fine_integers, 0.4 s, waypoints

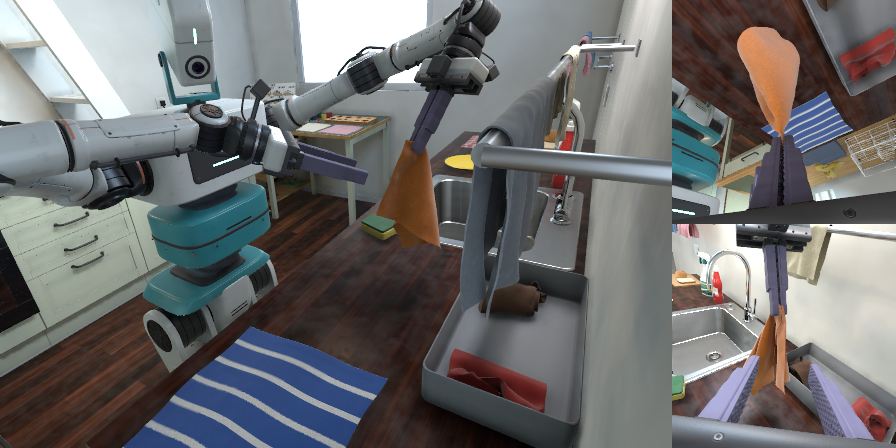R 464 11 1218, 64 66 -39, 72 -69 0, 64. L 538 118 1243, -22 -53 -82, 91 -41 3, 3. Base. Camera 823 -566 1444, -52 73 -44, 83 55 -6
46441,1070,121812,-21238,-9089,-14138,6395,53793,11771,124291,22780,14510,-6968,258,0,0,0

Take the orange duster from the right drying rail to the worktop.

46622,626,122489,-20760,-9873,-13687,6695,53531,12570,124443,20234,14925,-8356,379,-8,-7,3
